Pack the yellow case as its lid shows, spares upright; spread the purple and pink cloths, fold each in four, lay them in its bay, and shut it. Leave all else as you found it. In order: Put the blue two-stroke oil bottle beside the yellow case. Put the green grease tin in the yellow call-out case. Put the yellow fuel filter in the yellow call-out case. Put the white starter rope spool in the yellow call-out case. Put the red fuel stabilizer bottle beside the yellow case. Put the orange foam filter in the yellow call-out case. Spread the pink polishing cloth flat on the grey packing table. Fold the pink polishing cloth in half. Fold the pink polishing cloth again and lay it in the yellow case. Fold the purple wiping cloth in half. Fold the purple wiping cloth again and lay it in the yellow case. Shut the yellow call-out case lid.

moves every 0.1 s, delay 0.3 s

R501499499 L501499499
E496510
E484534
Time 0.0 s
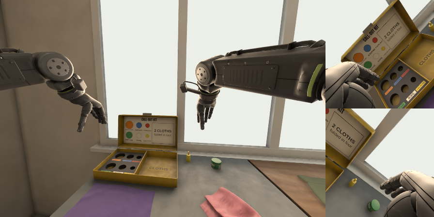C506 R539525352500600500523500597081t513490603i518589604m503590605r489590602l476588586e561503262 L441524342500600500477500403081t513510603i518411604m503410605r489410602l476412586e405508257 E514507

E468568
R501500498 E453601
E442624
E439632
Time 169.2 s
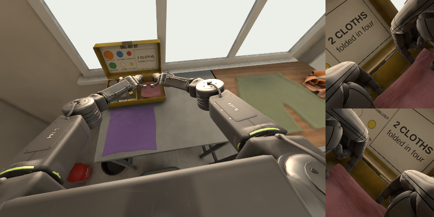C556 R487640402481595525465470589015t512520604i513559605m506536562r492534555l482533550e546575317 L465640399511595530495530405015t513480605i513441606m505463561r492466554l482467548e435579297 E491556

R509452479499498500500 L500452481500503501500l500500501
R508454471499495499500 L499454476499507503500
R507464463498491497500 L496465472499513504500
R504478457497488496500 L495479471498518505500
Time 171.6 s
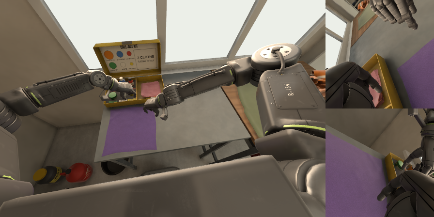C556 R487620321499600501406499533025t512513604i513566605m506536562r492534556l482533550e579546319 L455620350497599512405501469025t513487605i513434606m505463562r492466555l482467550e394556280 E491556

R459515450500487501500 L498516492
R459515450500487501500 L498516492
R462518453500488501500 L498518493
R467522460500490500500 L498523493
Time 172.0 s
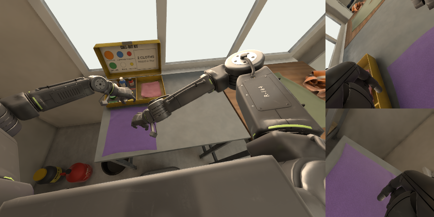C556 R474626304500600500401500517025t512513604i513566605m506536562r492534556l482533550e565552322 L453626346496599512404500472025t513487605i513434606m505463562r492466555l482467550e393558278 E491556

R477527471500493500500 L499527495e505512503
R488531483 L500531497
R496529492 L501529499
R500524497 L502524499
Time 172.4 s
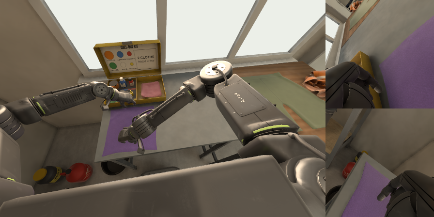C556 R461632288500600500400500504025t512513604i513566605m506537562r492534556l482533550e548560321 L453633344496599512404500472025t513487605i513434606m505463562r492466555l482467550e393562277 E491556

R501517499500500501500e499510497 L501517499
R501512499e499505498 L500511499
R501507499e500503499 L501506499
hold
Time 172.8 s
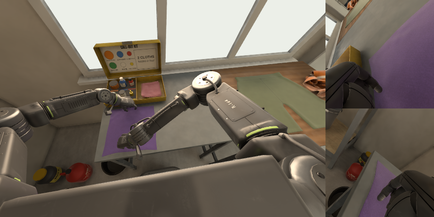C556 R459642285500600500400500501025t512513604i513566605m506537562r492534556l482533550e543569319 L452642344496599512404500472025t513487605i513434606m505463562r492466555l482467550e395566278 E491556

hold
hold
Rt501503500i500497500 Lt500496500i500503500
Rt501505500i500495500 Lt500494500i500505500
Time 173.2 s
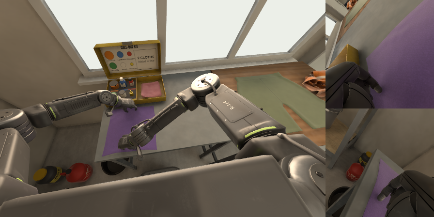C556 R459644286500600500400500501025t511513604i513566605m506537562r492534556l482533550e543570319 L452644344496599512404500472025t512487605i512435605m505463562r492466555l482467550e395568279 E491556

R501502501
Rt501505500i500495500 Lt501495500i501506500
Ri500496500 Lt501495500i501506500
Rt500504500i500495500 Lt501495500i501506500
Ri500495500 Lt500494500i500506500
Rt500504500i500495500 Lt500494500i500506500
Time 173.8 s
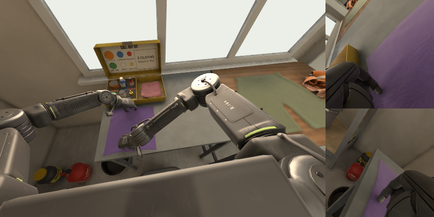C556 R459644286500600500400500501021t512516604i512562605m506536562r492534556l482533550e543570319 L452644344496599512404500472020t512484605i512438605m505464562r492466555l482467550e395568279 E491556

Rt501504500i501495500 Lt500494500i500506500
Rt501504500i501495500 Lt501493500i501507500
Rt501504500i501494500 Lt500493499i501508499
Rt500504500 Lt500493499i501508499
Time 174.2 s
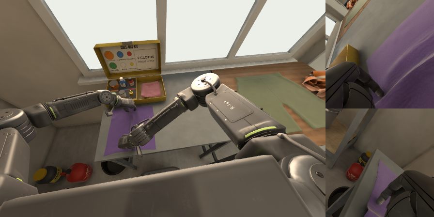C556 R459644286500600500400500501016t512518604i512558605m506536562r492534556l482533550e543570319 L452644344496599512404500472014t512480605i512443606m506464562r492466555l482467550e395568279 E491556

Rt500504500i500494500 Lt500493500i501507500
Rt500504500i501494500 Li501505500
Rt500504500i501493500 Lt500493499i501507499
Rt500504500i501492499 Lt500491499i501507498
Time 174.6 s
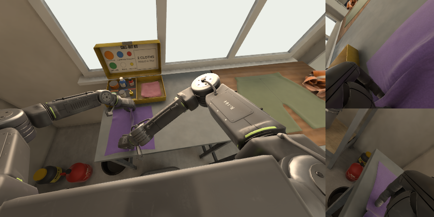C556 R459644286499600500400499501010t512522604i513554606m506536562r492534556l482533550e543570319 L452644344496599512404500472004t513474605i513451605m506464562r492466555l482467550e395568279 E491556

Rt500505500i501492499 Li501506498
Rt500505500i501492498 L501503500500501500500t500495498i501503499
Rt500505500i501493498 Lt500490496i501508497m500500499r500500499l500500499
Rt500505500i501493498 Lt500488496i501510497m500500497r500500497l501500498
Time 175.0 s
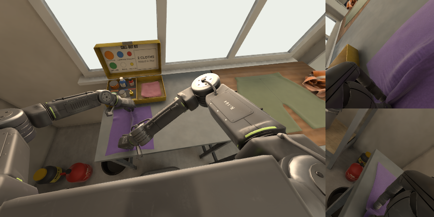C556 R459644286499600500400499501003t512527604i513549606m506536562r492534556l482533550e543570319 L452644344496599512404500472000t513470606i514456606m505464562r492466555l482467550e395568279 E491556

Rt501501500i501495499
Ri501494498 Lm500500497l501500498
Rt501506498 Lm500500497r500500498l500500498
Rt501511497i501492497m500500498r500500497l500500498 Lr500500498l500500498
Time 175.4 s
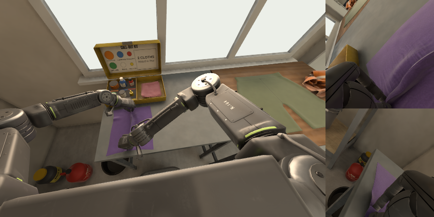C556 R459644286500600500400500501000t512530605i514544606m506536562r492534556l482533550e543570319 L452644344496599512404499472000t513470605i514457605m506463561r492466554l482467549e395568279 E491556

Rt501512497i501492497m500500497 Lm500500497r500500498l500500498
Lr500500498
Ri502491497m500500497r500500498l501500498 Ll500499499
Rt502512497r500500498 Lm500499499r500499499l500499499
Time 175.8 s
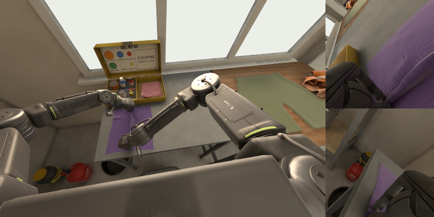C556 R459644286500600500400500501000t512530605i514542605m506537561r492534555l482533550e543570319 L452644344496599512404499473000t513469605i514457605m506463557r492466551l482467546e395568279 E491556

Rm500500497r500500498l500500498 Lr500499499
Rr500500498l500500498 Ll500499499
Rm500500498r500500498 Lr499499499
R500495500m500501498l500501499 L499496499
R499482500r499501499 L498482500
R494464500l500501499 L494464500
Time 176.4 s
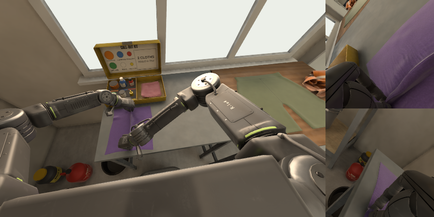C556 R459644286500600500400500501000t513532605i516543606m506537556r492534551l482533546e543570319 L452644344496599512404499473000t513469605i514457605m506462554r492466549l482466544e395568279 E491556

R489448499r500501499l500501499 L489448499500499499500t501490497i502508497e485474491
R481441497r500501499 L481441497i501507497m500500501l500500501e482471486
R473440497 L473440496i501508497e481472482
R469441496e476462498 L469441496t500489497i501509497e483474482
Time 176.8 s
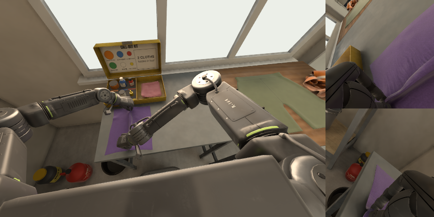C556 R458637286500600500400500502000t513532605i516543606m506538554r491535549l482534544e542563320 L451637344496599512404500472000t513469605i514457605m506462554r491465548l482465544e392563276 E491556

R471443496e482481497 L471443497i502510497l501500500
R491458498e500498500 L490458498m500500499
R522485502 L521484501t501488496
R549510505 L548508504i501510496
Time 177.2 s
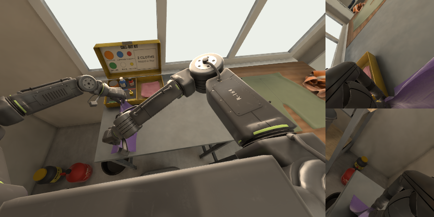C556 R450619286500600500400500502000t513532605i516543606m506538554r492535548l482534544e536552320 L443619343497599512404500471000t513469605i514456606m506462555r491465549l481465544e387555271 E491556

R563522506 L563521506t500491497i500508497
R566524506 L567524506i501507498m500500501r500500501l500501501
R566523504 L566522505i501508497m500501502e534506537
R564525504 L564523504t501490497
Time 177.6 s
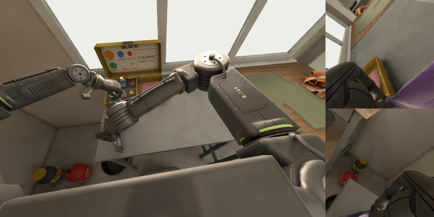C556 R453610286500600500400500501000t513532605i516543606m506538554r492535548l482534544e542553322 L446610344497599512404500472000t513469606i515457606m506462554r491465549l482465544e388552273 E491556

R561529504e562509489 L561527504t501489497i502509497
R558534504 L557532504t501487496i502510496m500499499r500500499l501500499
R554538504 L553537504
R549540503 L549539503r500499499
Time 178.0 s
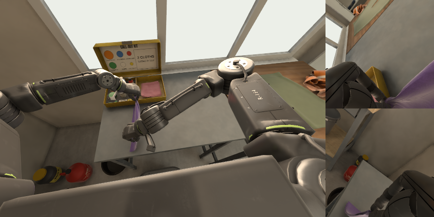C556 R474618288499600500400499501000t513532605i516543606m506538554r492535548l482534544e564558321 L468618346497599511404500472000t513470606i514458605m506463556r491465550l482466545e398554284 E491556

R544539503 L545539503i501511496m500500499l500499499
R537535502 L537535502
R528528501 L528528502
R518519500500500499500 L518519501
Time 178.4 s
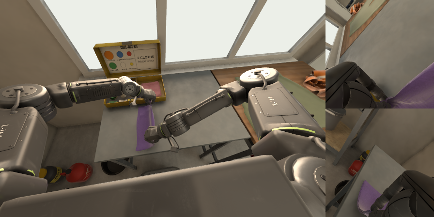C556 R495632290499600500400499501000t513532605i516543606m506538554r492535548l482534544e587564314 L488632348497599511404500472000t513469605i515456606m506462555r491465549l482466544e415563295 E491556

R509510500 L509510500
R503504500 Lt500488497i501509497
Lt500490497i501507497m500500501l500501501
Lm500500502r500501501
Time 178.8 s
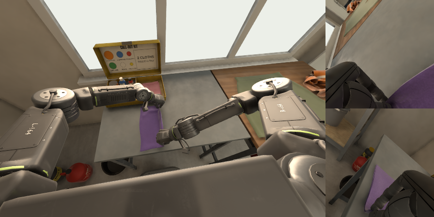C556 R504642291500600500400500501000t513532605i516543606m506538554r492535548l482534544e593567309 L498642349497599511404500472000t513469605i514457605m506463554r491464548l482465544e423568298 E491556

Lr500501502l501501502
hold
Lm500501501
R499500500 L499500499
R498500501 L499500500
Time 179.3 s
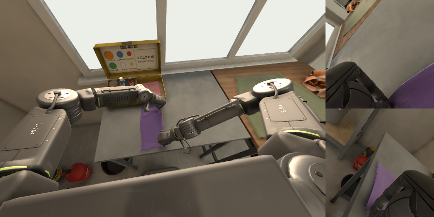C556 R505642291500600500400500501000t513532605i516543606m506538554r492535548l482534544e593567309 L498642349497599512404500472000t513470606i514458605m506463556r491465550l482466545e423568298 E491556

hold
L499499500
hold
hold
hold
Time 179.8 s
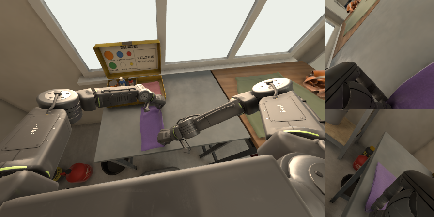C556 R504642292500600500400500501000t513532605i516543606m506538554r492535548l482534544e593567309 L498642350497599512404500472000t513470606i514458605m506463557r491465550l482466546e423568298 E491556

R500499499t501510497i500491497 Lt501491497i501506498r500500501
R500498499t501502498i499500499m500499503r500500502l500500501 L500498499t500498499i500498500m500500502r500500502l500500501
Rt500492499i497513501m500499506r500499503l500499503 Lt500507499i499488501m500500504r500500503l500500502
Rt501488499i498519500m500499507r500499506l501498506 Lt500510499i498481501m500500505l500500503
Rt501488500i498520500r500499505l500499504 Lt500510499i498483500
Rt500493500i499509498m500500503l500500503 Li499492499r500500502
Ri500502499 Ll500500501
